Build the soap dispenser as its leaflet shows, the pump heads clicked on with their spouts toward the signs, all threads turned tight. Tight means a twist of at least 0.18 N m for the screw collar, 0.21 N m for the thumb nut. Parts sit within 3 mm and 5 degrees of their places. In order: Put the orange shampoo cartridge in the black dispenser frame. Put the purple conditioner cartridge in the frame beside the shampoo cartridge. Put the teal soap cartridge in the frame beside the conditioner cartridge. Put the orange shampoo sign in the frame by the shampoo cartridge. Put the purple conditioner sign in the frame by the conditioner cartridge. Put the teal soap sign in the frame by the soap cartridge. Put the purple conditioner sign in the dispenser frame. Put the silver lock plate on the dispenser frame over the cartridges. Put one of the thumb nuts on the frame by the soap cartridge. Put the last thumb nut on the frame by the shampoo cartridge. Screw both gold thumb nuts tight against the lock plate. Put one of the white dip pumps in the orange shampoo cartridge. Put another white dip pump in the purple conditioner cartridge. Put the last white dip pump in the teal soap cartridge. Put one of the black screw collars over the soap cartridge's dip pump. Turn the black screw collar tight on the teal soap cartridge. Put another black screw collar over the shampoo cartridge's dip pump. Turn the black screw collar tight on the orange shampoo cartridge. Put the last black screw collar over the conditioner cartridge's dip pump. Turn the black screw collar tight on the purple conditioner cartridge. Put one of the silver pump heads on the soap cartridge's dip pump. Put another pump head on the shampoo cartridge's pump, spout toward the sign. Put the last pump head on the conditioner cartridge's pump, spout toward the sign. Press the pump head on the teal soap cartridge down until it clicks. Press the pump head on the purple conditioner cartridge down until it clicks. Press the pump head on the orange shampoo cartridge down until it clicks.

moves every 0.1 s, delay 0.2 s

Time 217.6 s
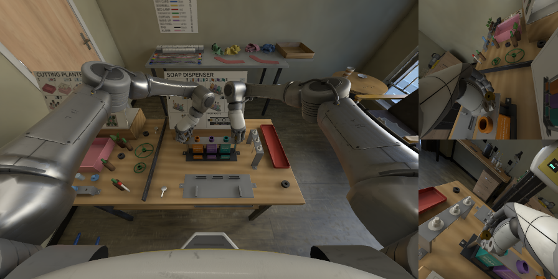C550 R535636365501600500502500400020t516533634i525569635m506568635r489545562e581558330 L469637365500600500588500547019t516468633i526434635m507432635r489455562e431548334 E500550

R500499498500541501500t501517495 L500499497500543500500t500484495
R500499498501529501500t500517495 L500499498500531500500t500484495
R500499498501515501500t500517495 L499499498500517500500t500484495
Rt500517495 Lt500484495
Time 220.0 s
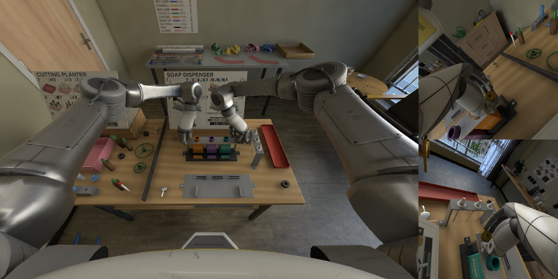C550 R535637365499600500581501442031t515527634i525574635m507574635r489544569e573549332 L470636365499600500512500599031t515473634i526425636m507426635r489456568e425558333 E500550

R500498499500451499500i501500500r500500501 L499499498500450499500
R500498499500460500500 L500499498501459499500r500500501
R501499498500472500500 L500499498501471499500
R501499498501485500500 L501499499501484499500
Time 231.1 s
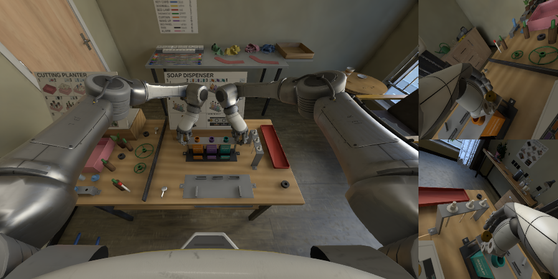C550 R536637365499600501563501422032t515527634i526575635m507575635r489545569e574553332 L470637365500600499540501592032t515474634i526425636m507425635r489455568e427558333 E500550

R500499498500450499500r500500501 L499499498501448499500r500500501
R500499498500452500500 L500499498500450499500
R500499498500461500500 L500499498500459499500
R500498498501472500500 L500499498501471499500
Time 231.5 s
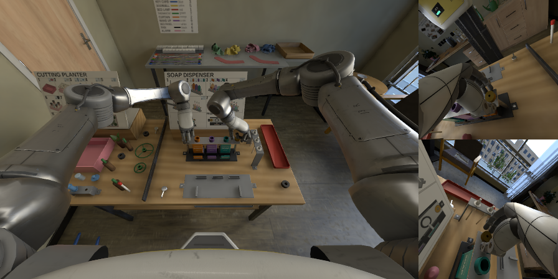C550 R536637365500600500599500487032t515527634i526575635m507575635r489543571e573542332 L470637365499600500464500593032t515474634i526426636m507425635r489456571e412562329 E500550

R501499499501485500500 L501499499501484499500
R501499499500496500500 L501500499
hold
hold
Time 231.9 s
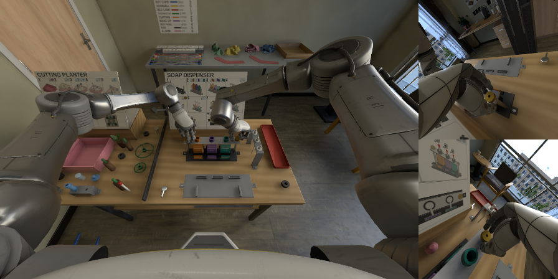C550 R536637365500600501595500531032t515527634i526575635m507575635r489544571e576537332 L470637365500600499426500567032t515474634i526426636m507425635r489456571e400563325 E500550

R500499499500502500500t500502500i500499500m500498500 L500498498501502500500t500499500i500503500m500502500
R500499499500503500500t501505500i500496500m500495500 L500498498501503500500t501495500i500506500m500506500
R501499499500504500500t501508500i500492500m500492500 L500499499500504500500t501492500m500509500
R501499499500504500500t501504500i500490500m500495500 L501500499500505500500t502490500i500506500m500505500
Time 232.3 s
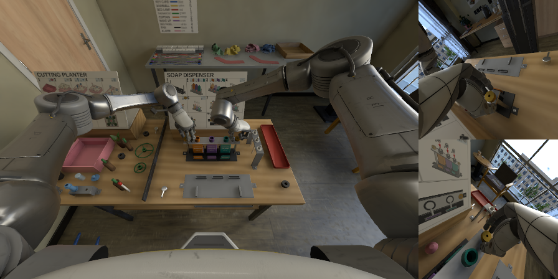C550 R535637365500600500595500530032t515527634i526575635m507575635r489544571e575537332 L470637365500600500426500568031t515474634i526426636m507426635r489456571e400563324 E500550

R501499499500507500500t500499500i500496500m500495500 L501499499500508500500t501496500i500506499m500500499
R501500499500513500500t501507498i499499499m500497498 L501499499500514500500t501489497i499507498m500506497r500500499
R500500499500524500500t502520494i498494497m500492496r500500497 L501500499501527500500t502477491i497513495m499513494r500500497
R500500499500535500500t503528491i498490497m500489495 L501500499501540500500t503469487i497516494m499516493
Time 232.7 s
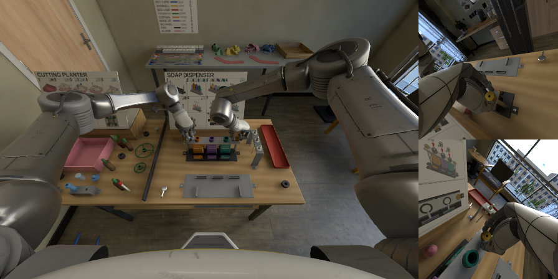C550 R536637365500600500597500523022t515530635i527568636m507569636r489544571e575538332 L469637365500600500432500574021t515468635i526431636m507430636r489456571e402563325 E500550

R501500499500540500500t503527490i498488496m499488495r500500497 L501499499500545501500t503468486i497518493m499516493r500500497
R501499500500541500500t503529489i498487496m499486494r500500497 L501498499500546501500t503468487r500500497
R501500499500540500500t503532487i497485495m499484493r500500497 L501498499501546501500t503469487m500514494r500500497
R501500499501540500500t504533486i497484494r500500497 L500499498501546501500t503469487r500500497
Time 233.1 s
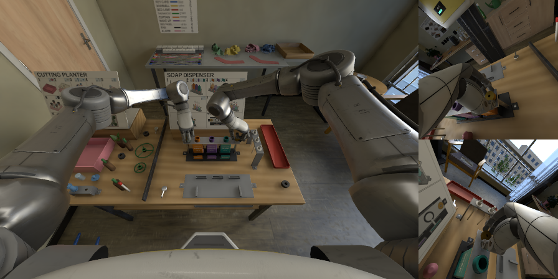C550 R535637365500600500597500476019t516533634i526568635m507568635r489544569e572544333 L470637365501600500478500597018t516466634i526432635m506433634r489456568e415562330 E500550

R501499499501538500500t504533486r500501497 L500498498500543501500t503470487r500499497
R501500499500535501500t503533486r500501497 L500498499500539501500t503469487r500499497
R501500498500534501500t503533486r500501497 L500498499500538501500t503470487r500499497
R501499498501534500500t503533486r500501497 L499498498501539501500t502470487i496518493r500499497
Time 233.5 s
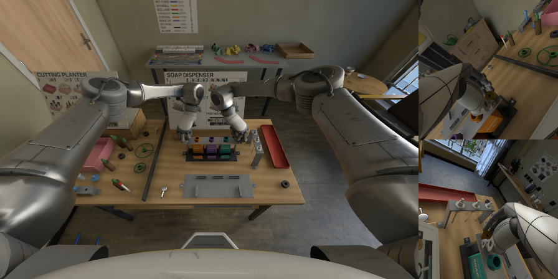C550 R535637365500600500568500426019t516533634i525568635m507568635r489544565e573552332 L470637365501600500542500591016t516466634i527432635m506434634r489456565e427557333 E500550

R500500498500535500500t503533486e510511497 L499498499501540500500t502470487
R500499498500535500500t503533486r500501498 L499498499500541500500t502470487i496519493r500499499e506480501
R500499498501535500500t503533486i498485495r500501499 L498498499500540500500t502470487
R499500499501533501500t503533486 L498499500500537500500t502470487m501512495
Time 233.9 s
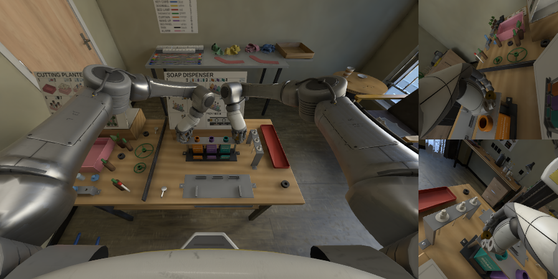C550 R535637365500600500523500403018t516533634i525567635m507568635r489545561e577557331 L470637365501600499585500553016t516466633i526431635m506434634r489455561e430550334 E500550

R499499499500521501500t502530488i498488496m499485493 L498498502501524500500t502470487i497521492m501510495
Rt502531487i498488496m499484493 Lt502471488i497522492m500507497
Rt503533486m499483493 Lt501471488m500506497
Rt503533486i498487495 L498498504t501471487
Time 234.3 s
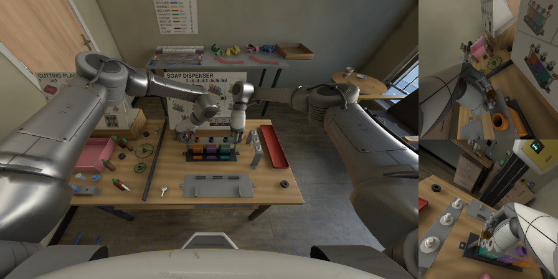C550 R535638366500600500479500402018t516533634i525566635m507568635r489546560e585561329 L470638365500600499600500506014t516464633i526430636m506438633r489454561e430544335 E500550

R498499499500501500500t503533486m500483492 L498498504501502499500t501471487
R498500499500510500500t502533486 L498498504501511499500t503471487i496519493m500509494
R498500499501519500500t502533486 L498498504501520500500t503471487
R499499499501522500500t502533486 L499498504501523500500t503471488
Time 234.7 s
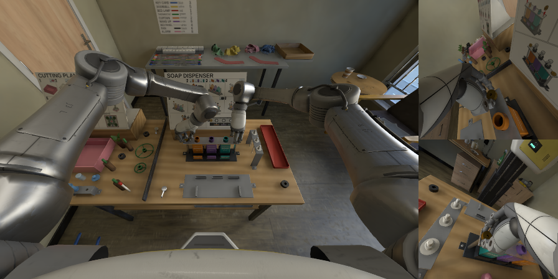C550 R536638366500600499477500403017t516534634i526566635m506569635r489546560e586561329 L470638364500600499600500504014t516464633i527430636m506439633r489454561e430544335 E500550

R499499500500521500500t502533486 L499498505501521499500t503471488m501507496
R499499500500513500500t502533486i498488496 L499498505501513499500t503472488
Rt502533486 Lt503471488
Rt502533486 Lt503471488
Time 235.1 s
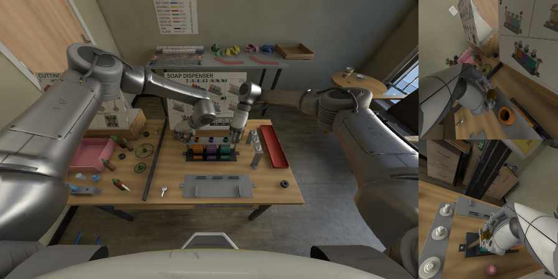C550 R535638366501600500449500414018t516534634i526566634m508569635r489546560e593562327 L470638364499600499597500474013t516464633i526428636m505442632r489454561e429540335 E500550

Rt502533486 Lt503471488
R498500500500501501500t502533486 Lt503471488
R498500500500510500500t502533486 Lt503471488
R499499500500520500500t502533486 Lt503471488
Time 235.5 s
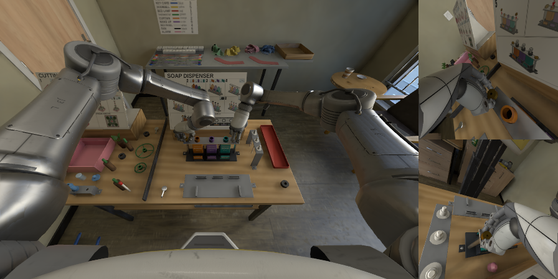C550 R536638366500600500446500416017t516534634i526565635m508569635r489546560e594562326 L469638364499600499595501470012t516464633i526429636m506443631r489454561e429539335 E500550

R499500500501523500500t502533486m498482492 Lt503471488
R499500500501521500500t502533486 Lt503471488
R499499500500513501500t502533486i497489496 Lt503471488
Rt502533486 Lt503471488
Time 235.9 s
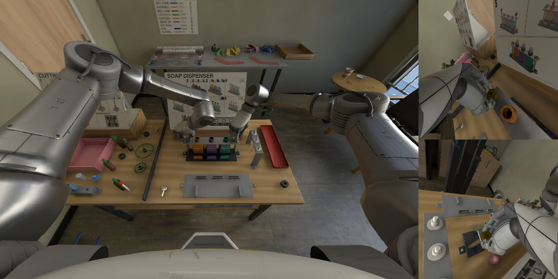C550 R536638366501600500426501433017t516534634i526565635m508569635r489546560e600563323 L469638364499600499595501470012t516464633i526428636m506443631r489454561e429539335 E500550

Rt503533486 Lt503471488
Rt502533486 Lt503471488
R498500501500502500500t502533486 Lt503471488
R498500501500511500500t502533486 Lt503471488
R499499501501520500500t502533486 Lt503471488
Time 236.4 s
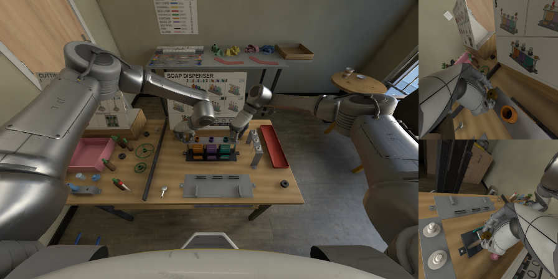C550 R536638366500600500421500439017t516534634i526565635m507569635r489546560e603563322 L469638364499600499595501470012t516464633i526429636m506443631r489454561e429539335 E500550

R499499501501523500500t502533486 Lt503471488
R499500501500521500500t502533486m498481491 Lt503471488
R499500502500513500500t502533486i498490496 Lt503471488
Rt502533486 Lt503471488
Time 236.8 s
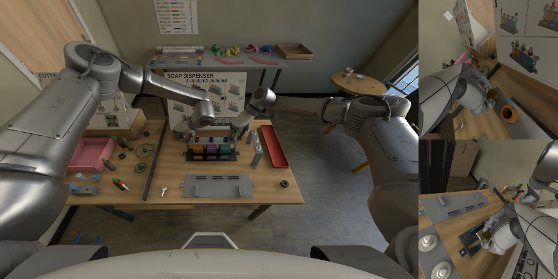C550 R536638366500600500409500459018t516534634i526565634m507570635r489546560e609562318 L469638364499600499595501470012t516464633i526428636m506443631r489454561e429539335 E500550

Rt502532486 Lt503471488
R498499501500501500500t502532486i497489496m501483492 Lt503471488
Rt502532486 Lt503471488
Rt502532486 Lt503471488
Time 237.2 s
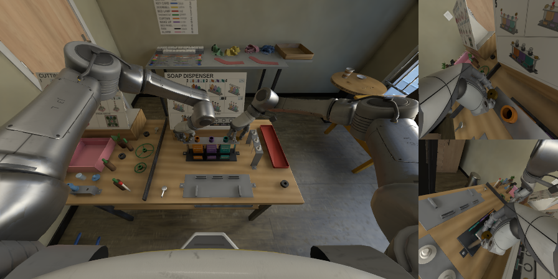C550 R536638366500600500405500469016t516534634i527565634m505568635r489546560e611562317 L469638364499600499595501470012t516464633i526429636m506443631r489454561e429539335 E500550

Rt501525491i497492497m500486494 Lt503471488
R499499500501502500500t500509497i499497499m499495498 Lt503471488
R499499500501503500500t500499500i500501500m499500500 Lt503471488
R499500500500500500500m499500500 Lt503471487
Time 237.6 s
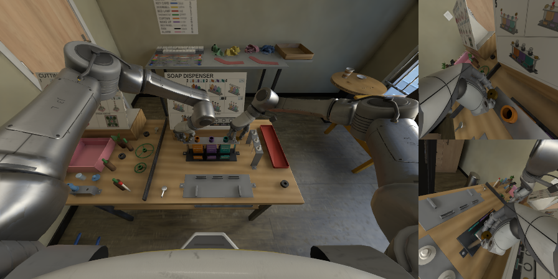C550 R536638366500600500405500470017t516534634i527565634m507569635r489546560e611562317 L469638364499600499595501470012t516464633i526429636m506443631r489454561e429539335 E500550

R499500501500495500500i500501500m500501500 Lt503471487
R499500501500486500500t500500499m500501500 Lt503471488
R500500500500476500500t500498500i500503500m500503500 Lt503471488
R499500500500462499500t499494500i499506500m501507500r500499503 Lt503471488
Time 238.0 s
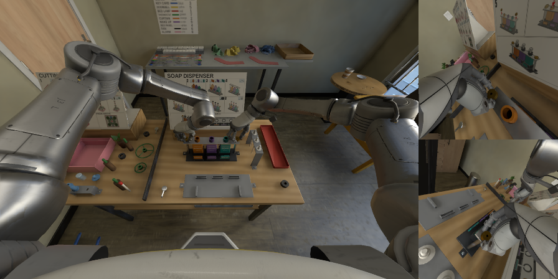C550 R536638366500600500406500466021t515531634i528567635m506570635r489546560e612562317 L469638364499600499595501470012t516464633i526429636m506443631r489454561e429539335 E500550

R499500501500451499500t499494500i498507500r500498506 Lt503471487
R499500501500445499500t499497500m501503500r500498508 Lt503471487
R499500500500443499500m500499500r500498507 Lt503471487
R499499499500443499500r500499505 Lt503471487
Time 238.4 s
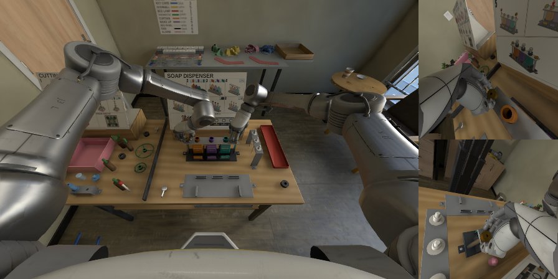C550 R536638366499600501441500419033t515526634i526574635m507577635r489545564e599563324 L469638364499600499595501470012t516464633i526429636m506443631r489454561e429539335 E500550

R499499500499445498500 Lt503471487
R500499500499455498500 Lt503471487
R500499500500468498500r500500501 Lt503471488
R501500500500483499500 Lt503471487
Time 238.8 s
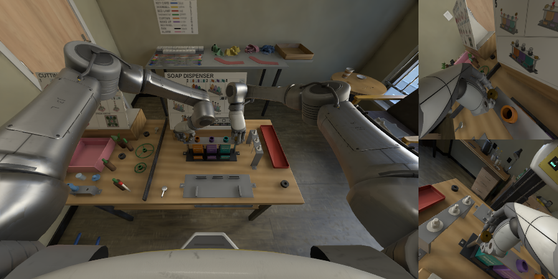C550 R535638366499600500518500402033t515526634i526575635m507575635r489543570e581560331 L470638364499600499595500470012t516464633i526429636m506443631r489454561e429539335 E500550

Lt503471487
Lt503471487
Lt503471487
Lt503471487
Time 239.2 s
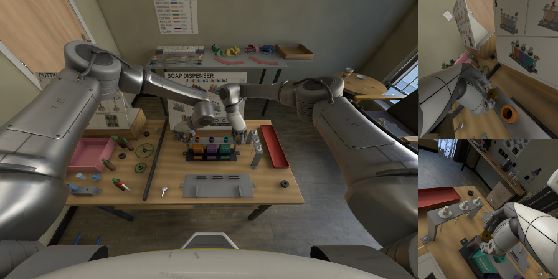C550 R535638366500600500538500408033t515526634i526575635m507575635r489543571e576557333 L470638364499600499595500470012t516464633i526429636m506443631r489454561e429539335 E500550

Lt503471487
Lt503471487
R500501501 Lt503471487
Lt503471487
R500500500 Lt503471487
Lt503471487
Lt503471487
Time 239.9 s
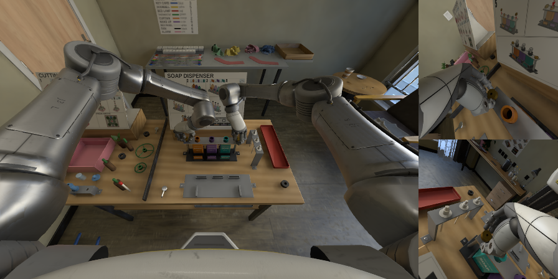C550 R535638366500600500538500408033t515526634i526575635m507575635r489543571e575558333 L470638364499600499595500470012t516464633i526429636m506443631r489454561e429539335 E500550

Rt500502500i500498500m500497500 Lt503471487
R500500500500502500500t501506500i500495500m500493500 Lt503471487
R500500500500503500500t501509501i500492501m500490500 Lt503471487
R501500500500504500500t501509501i500491501m500495500 Lt503471487
R501500500500504500500t501503500i500501500m500500499 Lt503471487
R500500500500505500500t500507497i499497498m500496498 Lt503471487
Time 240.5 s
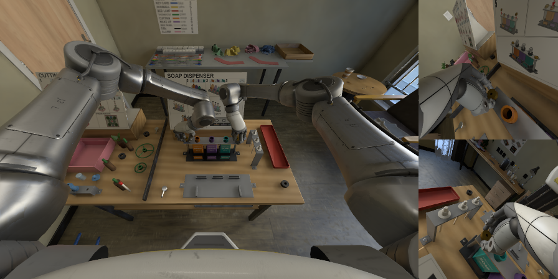C550 R535638366500600500535500406022t515532635i526570636m507569636r489543571e575558333 L470638364499600499595500470012t516464633i526429636m506443631r489454561e429539335 E500550

R500500500500510500500t502520492i498491496m500489495r500501497 Lt503471487
R501500500500518500500t503531486i497483494m499483493r500500497 Lt503471487
R501499500500522500500t504534486i497483495m499484493r500500497 Lt503471487
R502499500500522500500t504533486r500500497 Lt503471487
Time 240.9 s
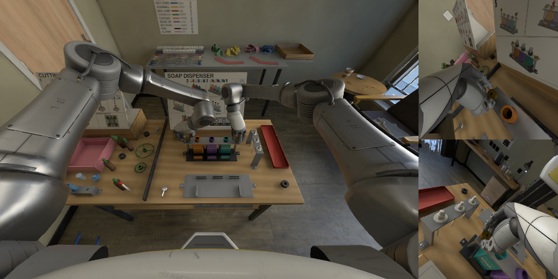C550 R535638366500600500523500403019t516533634i526569635m507567635r489544570e577559332 L470638364499600499595500470012t516464633i526429636m506443631r489454561e429539335 E500550

R502499500500526500500t503533486r500500497 Lt503471487
R502499500500533500500t504534485r500500497 Lt503471487
R504500500500538500500t503534486i497483494m500489495r500501497 Lt503471487
R505500499500540500500t503533486i497482493m500492497r500501497 Lt503471487
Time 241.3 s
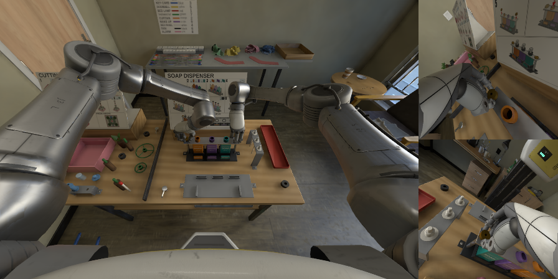C550 R535638366500600500487500401016t516534634i526569636m506562633r489544566e582561331 L470638364499600499595500470012t516464633i526429636m506443631r489454561e429539335 E500550

R504499498500541500500t503533486r500501497e536502487 Lt503471487
R503500498500541501500t503534485r500501497 Lt503471487
R502500499500531501500t503534485i497484494m500488495 Lt503471487
R502500499500516501500t503534485r500501499 Lt503471487
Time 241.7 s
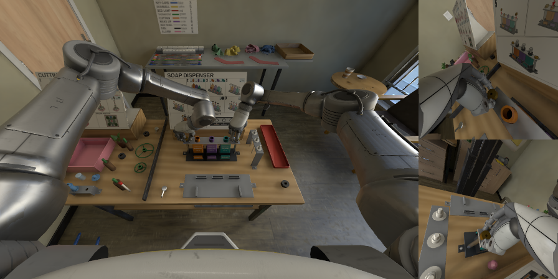C550 R535637366501600500435501424017t516533634i526568635m506565634r489545562e595562326 L469637364499600499595500470012t516464633i526429636m506443631r489454561e429539335 E500550

Rt503534485m500486493r500501499 Lt503471487
Rt503534485 Lt503471487
Rt503534485 Lt503471487
R501500498500507500500t503534485 Lt503471487
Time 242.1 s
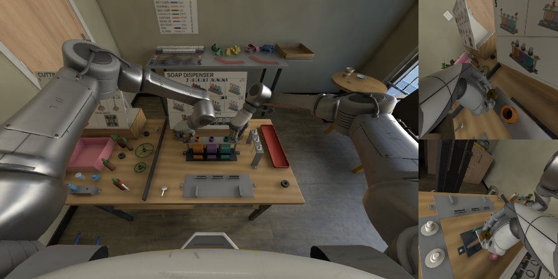C550 R535637366500600500421500439017t516533634i527567635m506566635r489546560e603562322 L470637364499600499595500470012t516464633i526429636m506443631r489454561e429539335 E500550

R501500498500517500500t503534485 Lt503471487
R501500498500523500500t503534485 Lt503471487
R502500497500523500500t503533485m500487494 Lt503471487
R501500496500518500500t503534485i495483494m500490496 Lt503471487
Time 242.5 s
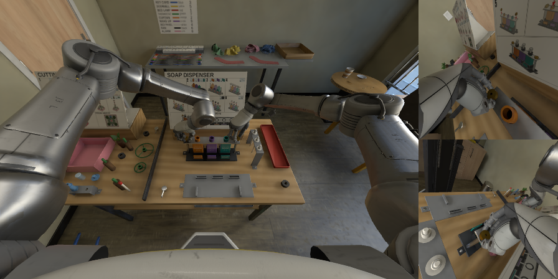C550 R535637366500600500413500451017t516533634i528568635m506564634r489546560e606562320 L470637364499600498595500470012t516464633i526429636m506443631r489454561e429539335 E500550

Rt503533485m500488495 Lt503471488
Rt503533486 Lt503471488
Rt503532486i496484494m500486494 Lt503471488
Rt503533486 Lt503471487
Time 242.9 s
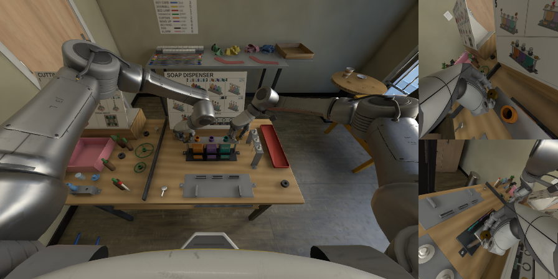C550 R536637366500600500405500470017t516534634i527568635m506566635r489546560e612561317 L469637364499600499595501470012t516464633i526429636m506443631r489454561e428539335 E500550

R500500500t503533486 L500500500500500500500t503471487
Rt503533486 Lt503471487
Rt503532486 Lt503469488i496524493m500506498
Rt503532486i496483494 Lt503470487i496524492m500504499
R499499499500500500500t503532486 L499500499500500500500t503470487
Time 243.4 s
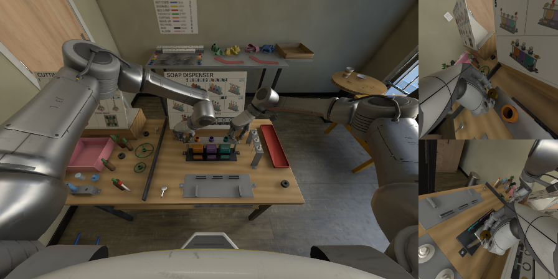C550 R536637366500600500405500469016t516535634i527568635m506566635r489546560e612561316 L469637363498600498595501470010t516463632i527429636m506445630r489454561e428539334 E500550

Rt503532486 L499500500t503470487i495525491m500501500
Rt503532486 Lt503471487m500501499
Rt503532486 Lt503471487
Rt502523492i497488496m500490496 L500500501t502479492i497518495
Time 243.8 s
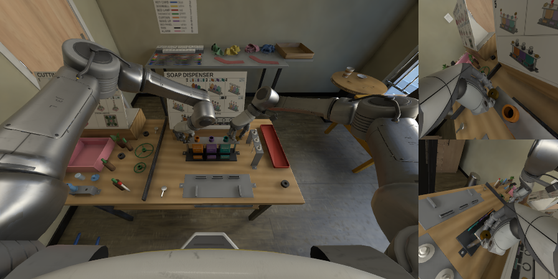C550 R535637366500600500405500469016t516535634i527568635m506566635r489546560e611561316 L469637363497600498595502469007t517462633i527429636m506449629r489454561e429538334 E500550

R499500499500499500500t500507498i499496499m500497499 L500498505501496498500t500494498i500505499m500500501
R499500498500497500500t500499500i500501500m500501500 L501497508501494497500t500501500i501500500m500499501
R499500498500496499500 L501498508501494497500i501499500m500498501
R499500499500496499500i500502500m500501500 L501498507502495498500t500499499m500497501
Rt500501499m500501500 L501498507502496499500i500499499m500496501
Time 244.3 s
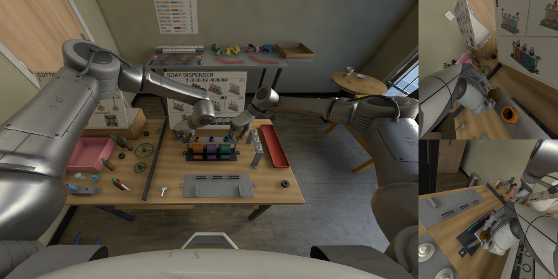C550 R535637366500600500406500467019t516532634i527568635m505566635r489546560e611562317 L469637364499600498596501472009t516465633i527429637m506450628r489454561e428539335 E500550

R500497500t500499499i500504500m500503500 L501496506t500500499i500497499m501493502
R500489499t499494500i500507500m501508500r500499504 L500488505t499504500i499495500m501481506r500501503
R503480497t498490500i499510500m501512500r500499506 L496478504501496499500t498510500i499493499m502471507r500502506
R516474490500505500500i499507500m501510500r500499507 L482470494500486499500t498512501i499493500m501471506r500503507
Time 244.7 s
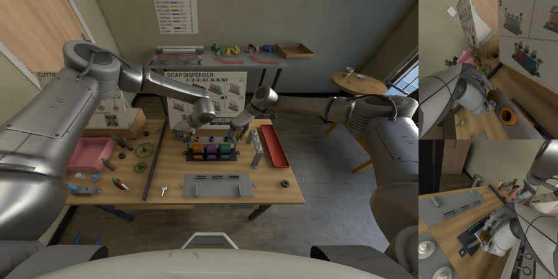C550 R535636366500600500407500464023t515531634i527571635m505569635r489546560e610561317 L470636364499600498597500476013t516467633i527426636m506449627r489454561e429539335 E500550

R530472482500509500500t499496500i499503500m501505500r500499506 L467470481500476500500t499508501i499496500m500486503r500501506
R541473475500512500500r500499505 L456471474500469500500i499500500m500497501r500500505
R544479472500514500500m500499500r500499504 L451474472500465500500r500500503
R541489475499513500500r500499502 L449476472500463500500m500502500r500500502
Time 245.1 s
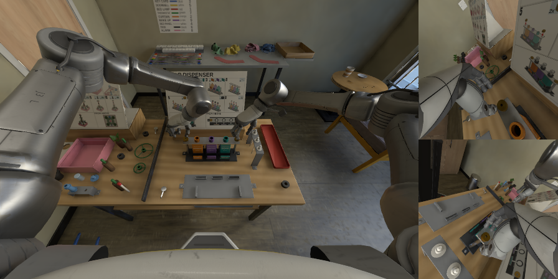C550 R542627361500600500405500470043t514522634i526580635m507581635r489545567e619554310 L462626361500600499600500494043t514478634i526419636m507418635r489457568e421532331 E500550

R533499481499510500500 L448477473499462500500
R518510490499506500500 L448477474499462500500
R505515497 L447476474499462500500e451490469
R499510499 L447477473499463500500e452490465
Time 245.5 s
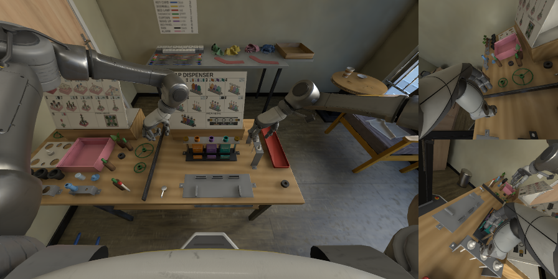C550 R559621352500600500401500488042t514522634i526579635m507580635r489543571e635548295 L441615351501600500589499545042t514479634i525420636m507420635r489456571e399528325 E500550

L449477472499463500500e453493461
L451478473499464500500e457494459
L457483476499469500500e465496462
L472497484499479500500
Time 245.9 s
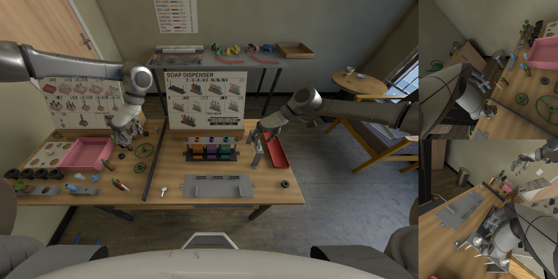C550 R561626351500600499400500490042t514522634i526579635m507580635r489543571e636550293 L420605340501600501553499585042t514479634i525420636m507421635r489456571e378524308 E500550

L486509492499489500500
L496509497
hold
hold
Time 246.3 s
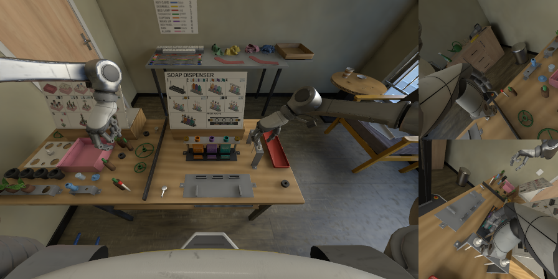C550 R561626351500600499400500490042t514522634i526579635m507580635r489543571e636550294 L407603334501600500523500597042t514479634i525420636m507421635r489456571e368523298 E500550

L500498498
hold
hold
L499500500
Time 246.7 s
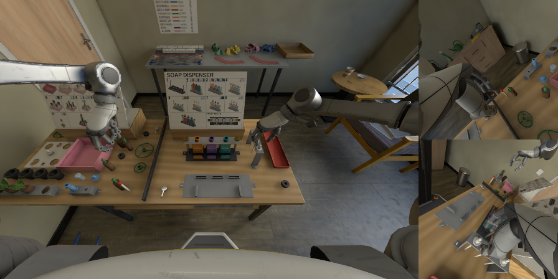C550 R561626351500600499400500490042t514522634i526579635m507580635r489543571e636550293 L407604333501600500522500598042t514479634i525420636m507421635r489456571e367524297 E500550

R500499499
hold
L500499499
hold
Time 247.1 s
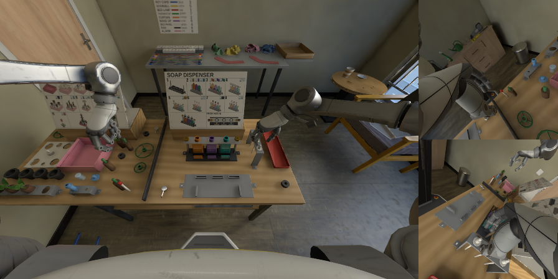C550 R561626351500600499400500490042t514522634i526579635m507580635r489543571e636550293 L406604334501600500522500598042t514479634i525420636m507421635r489456571e367524297 E500550

Rt500499500
R500503499t500503500i500497500m500496500
R499510498501500501500t501504500i500496500m500495500
R499515498i500496500m500495500
R499516498t501503500i500496500m500495500
